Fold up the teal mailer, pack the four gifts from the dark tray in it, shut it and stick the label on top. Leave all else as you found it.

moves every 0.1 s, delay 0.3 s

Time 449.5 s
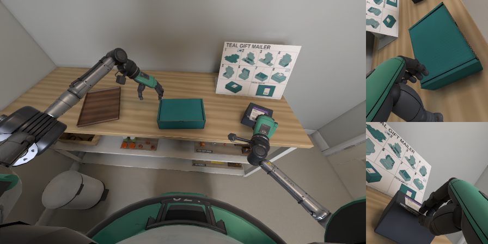C554 R592620343540564566533423555000t515539624i521552626m504554624r487551623l473550610e601589222 L457607372487599503402488483074t515498624i521408625m504409625r487408622l472407608e409564293 E502550

R504480506t501512496r501495498
R505477508i499490496e508494507
R507475510t501510496m500497499e509493509
R507472512e508493509
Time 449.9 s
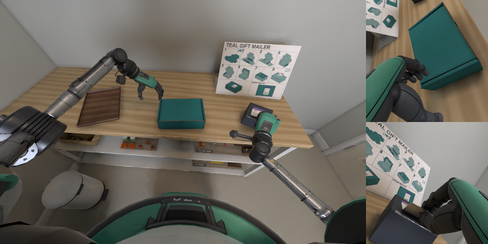C554 R593614345540564566533423555000t515542623i521552626m504553624r487547621l473549610e602588223 L457607372487599503402488483074t515498624i521408625m504409625r487408622l472407608e409564293 E502550

R507471512e507494510
R504467507e508493508
R500462500e510491504
R498469496
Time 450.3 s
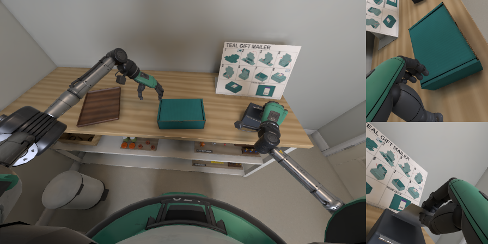C554 R596603350540564566533423555000t515541623i521551625m504554625r488546620l473549610e606585227 L457607372487599503402488483074t515498624i521408625m504409625r487408622l472407608e409564293 E502550

R499485497
hold
hold
hold
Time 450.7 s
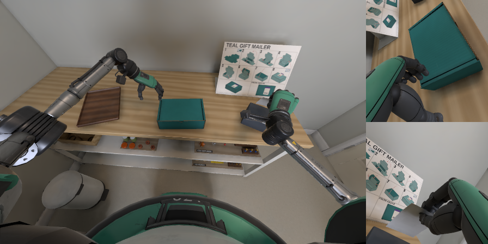C554 R596591349540564566534423555000t515541623i521551625m504554625r488546620l473549610e609583228 L457607372487599503402488483074t515498624i521408625m504409625r487408622l472407608e409564293 E502550

hold
R479500504492488503500
R456500509484476505500e519478513
R441499511483475506500e513485525
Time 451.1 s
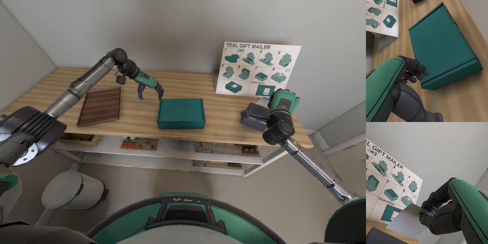C554 R596591349540564566533423555000t515541623i521551625m504554625r488546620l473549610e609582228 L457607372487599503402488483074t515498624i521408625m504409625r487408622l472407608e409564293 E502550

R437500511486482506500t501510497i499491497m501496498e495504534
R433500512491494504500e470528541
R431499513496504502500e448540546
R429498512500510500500e433540547
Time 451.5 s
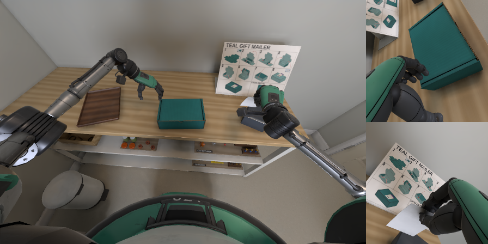C553 R577592353518578560520438576000t515541623i521551625m504553625r488546620l473549610e613577233 L457607372487599503402488483074t515498624i521408625m504409625r487408622l472407608e409564293 E502550

R430499511502512500500e429531543
R431500511505507499500e436519535
R432501510507500499500e450509525
R433503508511488498500e472503513
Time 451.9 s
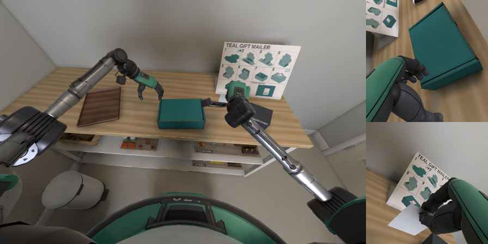C554 R549593358520582554527442577000t515541624i522551626m505553625r488546620l473549610e594592252 L457607372487599503402488483074t515498624i521408625m504409625r487408622l472407608e409564293 E502550

R436505508514477498500e492499506
R444513508514472497500e505497503
R455520508512474498500e509497502 L504500500500499500500
R476529502508484499500e507500496 L520502500500497500500
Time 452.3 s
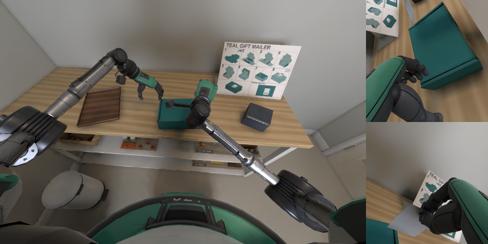C554 R517594363515572568517431570000t515541624i522551626m505553625r488546620l473549610e573597263 L457607372487599503402488483074t515498624i521408625m504409625r487408622l472407608e409564293 E502550

R496535494504495500500e505504488 L538505500500495500500
R504534484505500501500e505507482 L549505499500494500500
R503529479508500501500e504507482 L552504499500493500500
R501524480508500501500t502510496m500495497e503505485 L550505499500493500500
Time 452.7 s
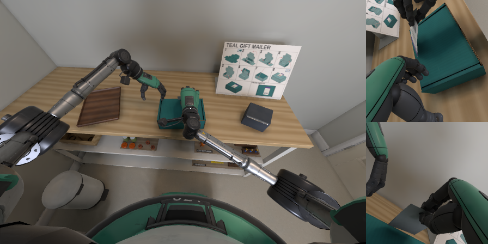C554 R504604365500563578499422563000t515541624i522551626m505553625r488546620l473549610e575597262 L465609372487599502403488479074t515498624i521408625m504409625r487408622l472407608e412565294 E502550

R500518485506500500500 L545506499501494500500
R500511491504500500500 L535512500
L525518500
L512518499
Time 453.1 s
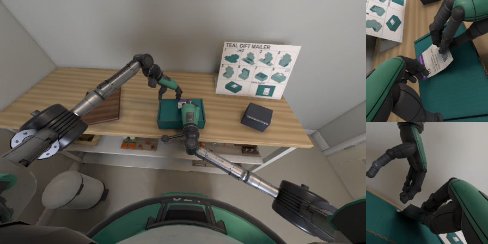C554 R504613358500555584500416555000t515541624i522551626m505553624r488546620l473549610e575599257 L483611372487599501405487471074t515498624i521408625m504409625r487408622l472407608e420566298 E502550

L503513500
L499507500
hold
hold
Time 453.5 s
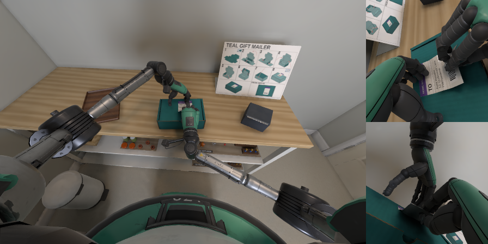C554 R505615356500553585500415553000t515540624i522551626m505552624r488546620l473549610e575599256 L492617372487599501406488469074t515498624i521409625m504409625r487408622l472407608e427569299 E502550

R501500503488501500500t502508498i499493497m500498499 L499506500
R501499506476501500500t501503499i500498499m500499499 L498507500m500498501
R500498507471500500500t500499500i500501500m500501500r500501500l500501500e498497510 Li499498501
R500500508471499499500i500501500m500501500r500502500l500502500
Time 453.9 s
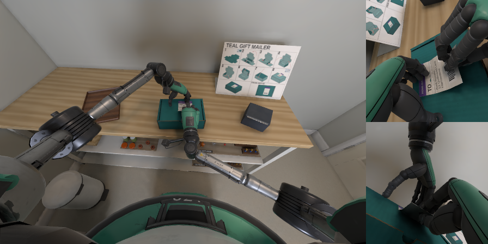C553 R505615357500554584500416554000t515540624i522551626m505552624r488546620l473549610e575599256 L493617372488599502406489469073t515498624i521410625m504410625r487408622l472407608e427569299 E502550

R500501508471499499500t500497500i500502500m500502500r500503500l500503500
R500502505472499500500t500497500i500502500m500503500r500503500l500503500 Lm500497500
R499501494478499500500t499492500i500507500m500506500r500507500l500507500 Li500497500
R500500482484499500500t499485501i500514499m500510501r500513501l499514500
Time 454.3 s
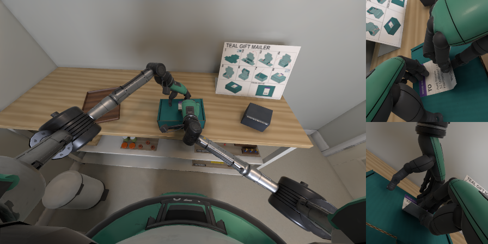C553 R505616359500583556500444583000t516540624i522553626m504553624r488547621l473551610e574598260 L493617372489599502405490469073t515498624i521410626m504409625r487408622l472407608e427569299 E502550

R499499474487500500500t499481502i499513499m500509501r500510500l500513500
R500500475488500500500t500492501i498508497m500504500r500506500 Li498496499
R499501483492500500500t500500501r500504499
Rt500504500i498496498 Li497497499
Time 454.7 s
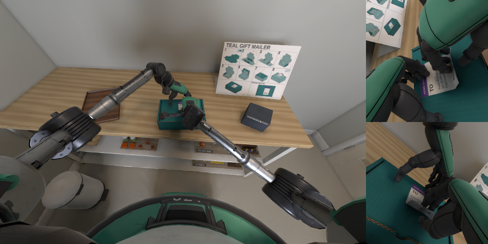C553 R505616354500595530500470595019t515532624i522566626m504566626r487560622l472561610e571596265 L493617372489599502405490470074t515498624i522410626m504407625r487408622l472407608e427569298 E502550

Ri499494499m500491497r501500499 L497507501m500500501
Ri500491500m500489497r501498499 Li498499500m499500501
Ri500489499m500487496
Ri500488499m500486496r501497499 Li499500500
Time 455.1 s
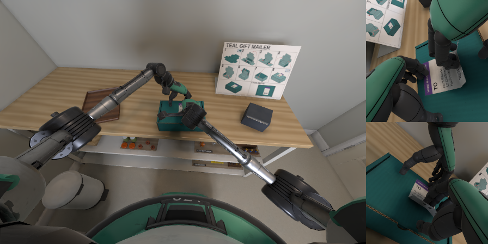C553 R505616349500598522499478598030t515528624i520574624m504574627r487568622l473566610e571597264 L493617372489599502405490470075t515498624i521407625m505407625r487408622l472407608e427569298 E502550

Ri500487498m500485495 Li499500500m498500501
Ri500486498m500485495r500498500 Li499501500
Ri500493499m500492497
Ri501502501m500503502 Lm499501501
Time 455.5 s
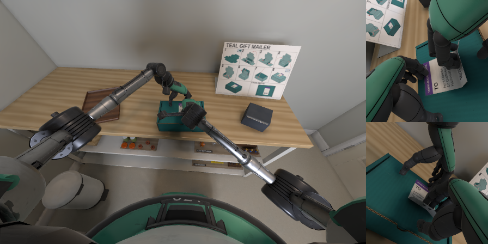C553 R505615349500598522500478598027t515529624i520571625m504571627r488566621l473566610e571597264 L493617372489599502405490470075t515498624i521407625m505408625r487408622l472407608e427569298 E502550

Ri501505502m500506503 Li500502500
R503500501501500500500m500506503e506498501
R519498501511501500500
R536496501521502500500i500501500 Li501502501
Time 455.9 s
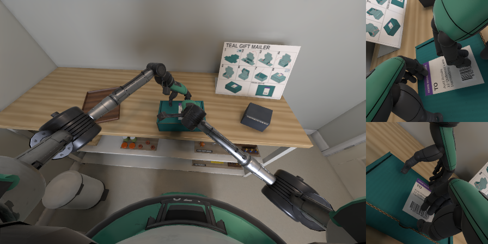C553 R505616348500598521500479598016t515529624i521561624m504560623r488565621l473566610e571597264 L493617372489599502405490470075t515498624i520407625m504408625r487408622l472407608e427569299 E502550

R542495500524502500500 Li501503501
R538495500521502500500
R526503504512501500500
R514513509504500500500
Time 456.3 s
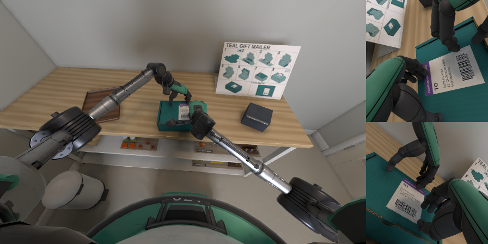C553 R516614349501590544501456590019t515530624i521564625m504564625r488565621l473566610e583596255 L493617372489599503405490469075t515498624i520407625m504408626r487408622l472407608e427569299 E502550

R506517508 Li501503500
R502516503e501500499 L499507499
R500509500 L511504495498501503500i500504500
Rt500496501 L521502491498502502500e510497504
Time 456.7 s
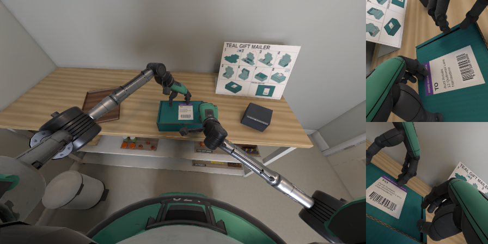C553 R524616351501585553502447585020t515530624i521564625m504564625r488565621l473566610e589595250 L493617372489599502405490469075t515498624i521408625m504408626r487408622l472407608e427569299 E502550

Rt500494502 L506502493499502502500
Rt501493502 L483502497i501499501m501497500
Rt501492502 L469503500i500498500m502499499
Rt500490503 L469503499i500497500m503504500
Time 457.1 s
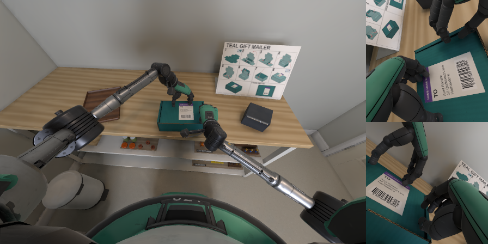C553 R524618350501585553502447585015t515534623i521564625m504564625r488565621l473566610e590595249 L497617370488599502405489470072t515498624i521412625m501409626r487408622l472407608e428569299 E502550

Rt499489503 L481503485m503505500
Rt499488503 L493503469
Rt499488502 L501504467m504505500
Rt500488502 L507504476m504504500
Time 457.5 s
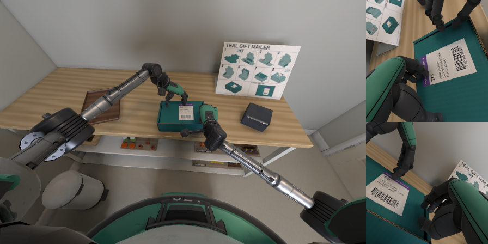C553 R524618351501584554502446584015t516535623i521564625m504564625r488565621l473566610e590595250 L488617370488599502405489471076t515498624i521409625m502405625r487408622l472407608e423569297 E502550

Rt501487502 L523503490
Rt503487503 L536503501m502501500
Rt504486503 L529503498m500499500
L513503487i500496500m499498500
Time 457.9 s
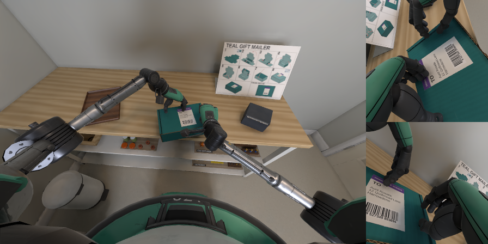C553 R525618351501584554502446584017t513532624i521564625m504564625r488565621l473566610e590595250 L491617360488599502405489470072t515498624i520410626m505411625r487408622l472407608e417572293 E502550

Rt504486502 L502504473i501496499
Rt504486502 L498504467m499498500
Rt504485502 L488503478
Rt505485502 L478503494e481496492
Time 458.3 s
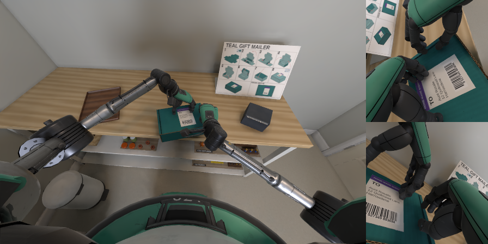C553 R524618351501584554502446584018t514531624i521564625m504564625r488565621l473566610e589595250 L498617354487599502405489471074t515498624i520407625m504410625r487408622l472407608e419574293 E502550

L469503503498501501500i500501500
R498506501t505484502 L464502503
R499492501 L459492502499498499500i500501501
R504477500498499500500 L453481501501493497500m500502501
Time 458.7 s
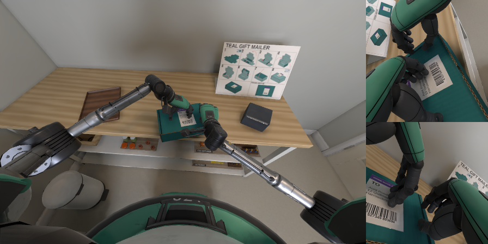C553 R524618351501584554502446584018t514531624i521564625m504564625r488565621l473566610e590595250 L493618349487599502405489471076t515498624i521407625m504407625r487408622l472407608e413574290 E502550

R526473499495496500500 L443475500502486491500m500501500
R549477497491493499500t497508499e551463498 L434476498503480487500
R559480496489491499500t496512499 L431477497504477485500
R555481496489491499500t497512499 L438478497504478486500
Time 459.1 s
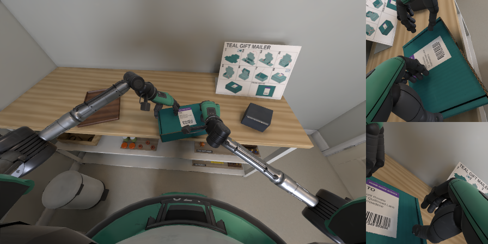C554 R526612350500586552501448586033t519517626i521564625m504564625r488565621l473566610e591594250 L476613349491600502407493465075t515498624i521408626m504408626r487408622l472407608e402571283 E502550

R534487498493494500500 L461485499502487492500e474471470
R512495499 L485494500500495497500
hold
R500501501 L500501501
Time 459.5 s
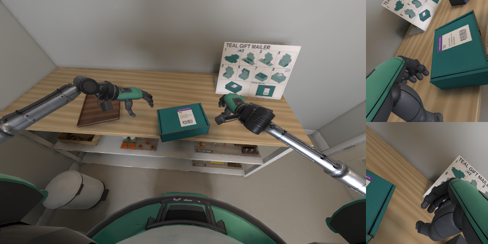C553 R549603349496592538489462592021t515528625i521564625m504564625r488565621l473566610e614573248 L449603348511599509422514439074t515498624i521408626m504409625r487408622l472407608e379557261 E502550

hold
hold
R500500499 L500500499
L500500499
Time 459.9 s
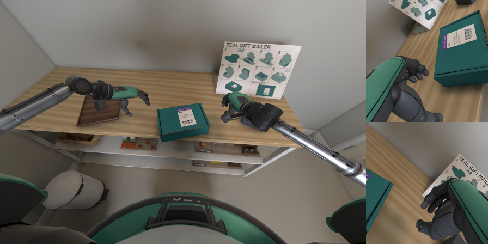C554 R550603348495593537489462592021t516528625i521564625m504564625r488565621l473566610e615572247 L449602348511599508423514438074t515498624i521408626m504409625r487408622l472407608e379556260 E502550

hold
hold
R500500499 L528506498498503505500
L556511497496506510500
L572513498495508512500
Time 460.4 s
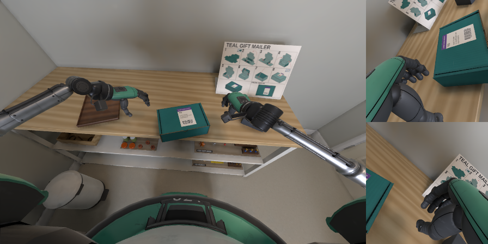C554 R550603348495593538489462592021t516528625i521564625m504564625r488565621l473566610e615572247 L449602348511599508423514438074t515498624i521408626m504409625r487408622l472407608e379556260 E502550

L572512498495508512500
L569512496496508511500
L562512496497507510500
L546516500498504506500
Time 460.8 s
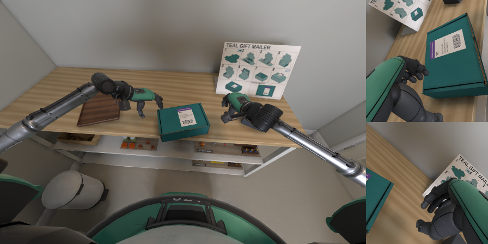C554 R550603348496593538489462592021t516528625i521564625m504564625r488565621l473566610e615572247 L467606347500600503418502443074t515498624i521408626m504409625r487408622l472407608e389566272 E502550

L528520503
L511519501
L501514499
L499506505
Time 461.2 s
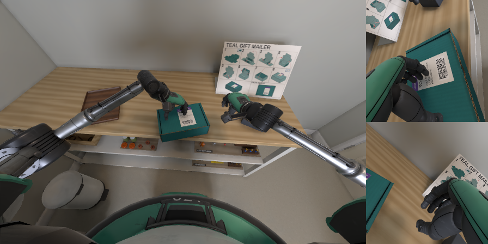C554 R549603348495593538489462592021t516528625i521564625m504564625r488565621l473566610e615572247 L493614346486599498414487451074t515498624i521408626m504409625r487408622l472407608e412574288 E502550

L499503512
L500503520
L501504524i498499499
L500504524m500499500
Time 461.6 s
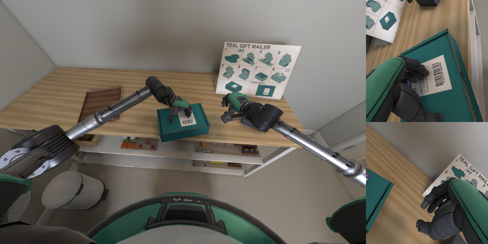C553 R550603348496593538489462592021t516528625i521564625m504564625r488565621l473566610e615572248 L495617348487599498414488451074t515498624i522409626m504409625r487408622l472407608e414575289 E502550

L500504523i498494499
L500504522500499501500i499494500
L500504521i499494500m499499501
L499504514
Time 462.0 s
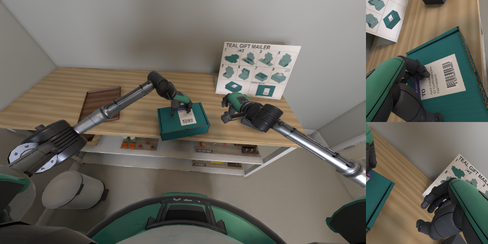C553 R550603348496593538489462592021t516528625i521564625m504564625r488565621l473566610e615572247 L495617356488599498413488451072t515498624i521413625m504409625r487408622l472407608e417574292 E502550

Li499495500m499499501
hold
Lm499498501
L498503500
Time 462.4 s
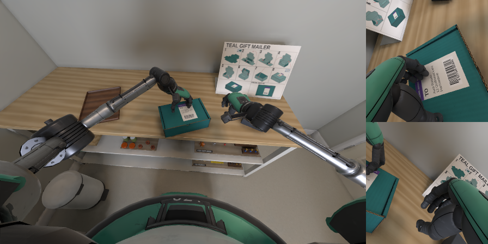C553 R550603348495593538489462592021t516528625i521564625m504564625r488565621l473566610e615572247 L496617364488599499414489451074t515498624i520409625m504409625r487408622l472407608e422573295 E502550

L499494497499494501500i501498500
L501487491499490501500i501500499
L504489474i501503500
L507498459m501501499
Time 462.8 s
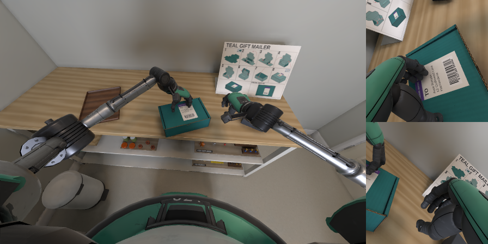C553 R550603348495593538489462592021t516528625i521564625m504564625r488565621l473566610e615572247 L496617363488599499414489450076t515498624i520405625m504408626r487408622l472407608e422573295 E502550

L506502460e486505488
L505503472e491503493
L502510488
L500518499
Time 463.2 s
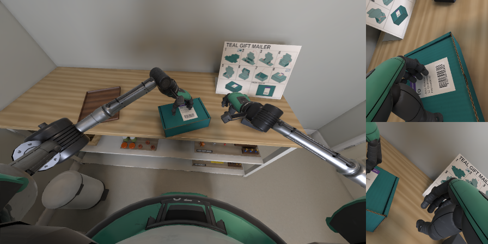C554 R550603348495593538489462592021t516528625i521564625m504564625r488565621l473566610e615572247 L498614351487599498418488443075t515498624i521408625m504408626r487408622l472407608e416575290 E502550

hold
L500504500499500501500i500499500
L500503499499500502500
L500503500i500498500
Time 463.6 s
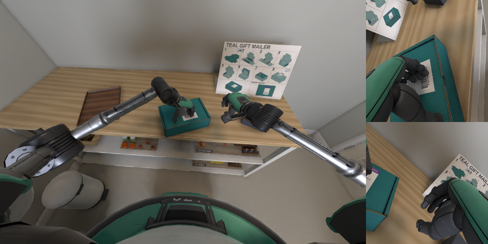C554 R550603348495593538489462592021t516528625i521564625m504564625r488565621l473566610e615572247 L499618347488599498418488443074t515498624i521409625m504409625r487408622l472407608e415576289 E502550

hold
Lm500500501
L499501500i500497500
L499492500500500500500
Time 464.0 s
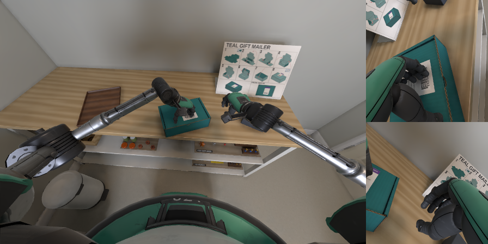C554 R550603348495593538489462592021t516528625i521564625m504564625r488565621l473566610e615572247 L499618347487599498418488443073t515498624i521410625m504409625r487408622l472407608e416576289 E502550

L498482497501501497500
L493481485507503485500i500501500
L486488471513505473500
L481490463516507467500m500500499
L483489466516507468500
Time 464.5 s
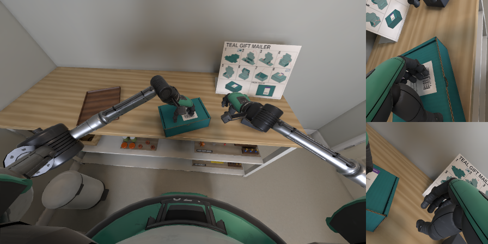C554 R549603348495593537489462592021t516528625i521564625m504564625r488565621l473566610e615572247 L499614346489599498418490444075t515498624i521407625m504409626r487408622l472407608e414575288 E502550

L489508481510504478500
L495531497504501490500
L499535508
L498525513
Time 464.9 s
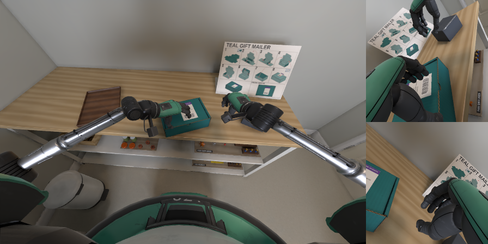C553 R550603348495593538489462592021t516528625i521564625m504564625r488565621l473566610e616572247 L494609333535592520419540456074t515498624i521408625m504409625r487408622l472407608e390574264 E502550

L492510517
L487501519
L486499517
L487500516e499494506
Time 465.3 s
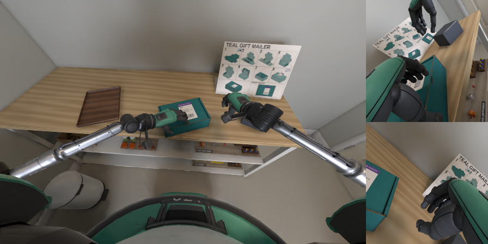C554 R549603348495593537489462592021t516528625i521564625m504564625r488565621l473566610e615572247 L493621336539590520421544457074t515498624i521408625m504409625r487408622l472407608e391576264 E502550

L488500517
L488499518t498500501
L491501516
L493503514
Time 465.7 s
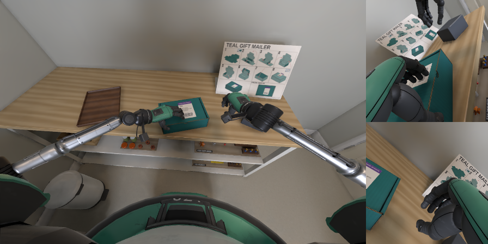C554 R550603348495593538489462592021t516528625i521564625m504564625r488565621l473566610e615572247 L488621343539590520421544457074t516498624i521408625m504409625r487408622l472407608e391574266 E502550

L496504509
hold
Lt497500499
hold
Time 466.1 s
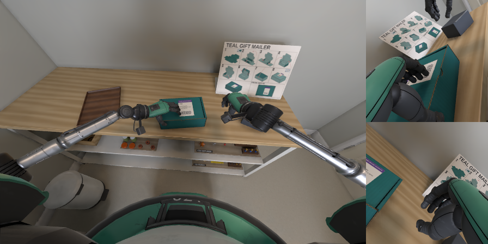C553 R550603348495593538489462592021t516528625i521564625m504564625r488565621l473566610e615572247 L484622350539590520421544457074t516498625i521408625m504409625r487408622l472407608e393575268 E502550

hold
L498484490
L492470484
L476470493498498504500t501500500
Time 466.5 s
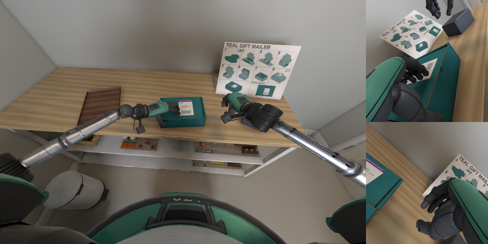C554 R550603348495593538489462592021t516528625i521564625m504564625r488565621l473566610e615572247 L484622350539590521421544457074t515498624i521408625m504409625r487408622l472407608e393575268 E502550

L459479508495495507500
L446481519493493510500
L439482523492492511500
L438481523492492512500
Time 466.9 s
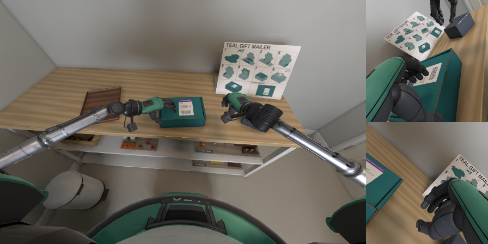C553 R550603348495593538489462592021t516528625i521564625m504564625r488565621l473566610e615572247 L477612347535592520421540454074t514498624i521408625m504409625r487408622l472407608e387569266 E502550

L444482520493493511500
L466488512496496507500
L487495505498498503500
hold
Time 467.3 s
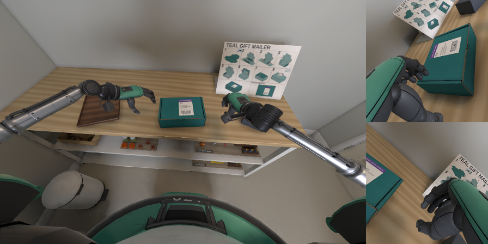C554 R550603348495593538489462592021t516528625i521564625m504564625r488565621l473566610e615572247 L448604357516598512422520440074t515498624i521408625m504409625r487408622l472407608e381557265 E502550

L501500500
hold
hold
L501500500
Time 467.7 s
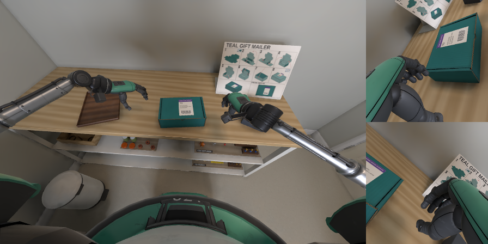C554 R550603348495593537489462592021t516528625i521564625m504564625r488565621l473566610e615572247 L445602358514599510423517439074t515498624i521408625m504409625r487408622l472407608e381556266 E502550

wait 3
Rt499495500i500505500m500506500r500506500l500506500
Rt499490500i500511500m500511500r500511500l500510500
Rt500485500i500516500m500514500r500515501l500515500
Rt500482499i500518500m500517500r500516501l500518499
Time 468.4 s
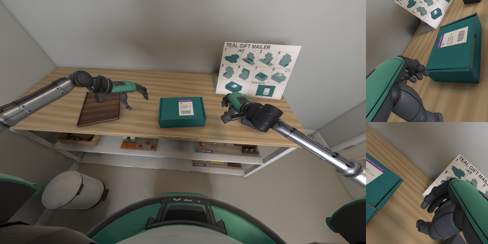C554 R550603348495593538489462592021t516528625i521564625m504564625r488565621l473566610e615572247 L445603358514599510423517439074t515498624i521408625m504409625r487408622l472407608e381556266 E502550

Rt500484499i500515500m500516500r500514500
Rm500511500r500511500
Rt500495500l500502500
hold
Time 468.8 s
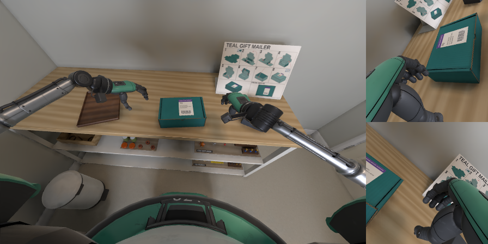C554 R550603348495593538489462592049t515515625i521580625m504579625r488580622l473582610e615572247 L445603358514599510423517439074t515498624i521408625m504409625r487408622l472407608e381556266 E502550

hold
Rl500502499
hold
hold
hold
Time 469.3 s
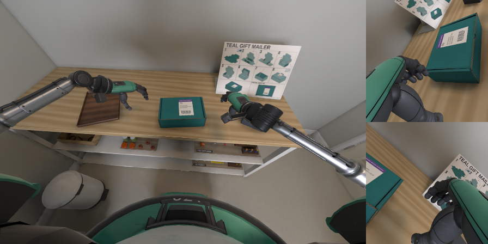C554 R550603348495593538489462592070t515504624i521589625m504590625r488590622l473590609e615572247 L445603358514599510423517439074t515498624i521408625m504409625r487408622l472407608e381556266 E502550

hold
hold
hold
hold
